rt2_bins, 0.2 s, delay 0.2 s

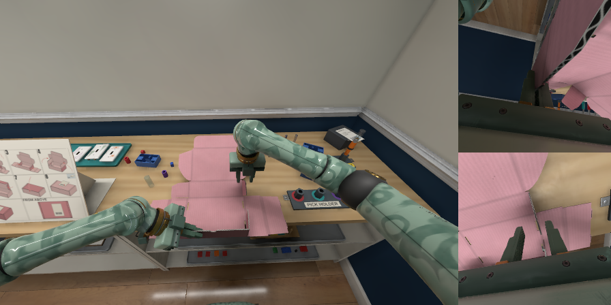R 494 -72 116, 4 -1 -100, -1 -100 1, 36. L 335 90 51, 1 -71 -71, 100 0 2, 3. Base. Head -2 43. Camera 152 -2 571, 73 -3 -68, -3 -100 0

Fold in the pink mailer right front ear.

0 128 128 128 128 129 128 172 128 128 128 128 128 128 255 128 128 128 128 128
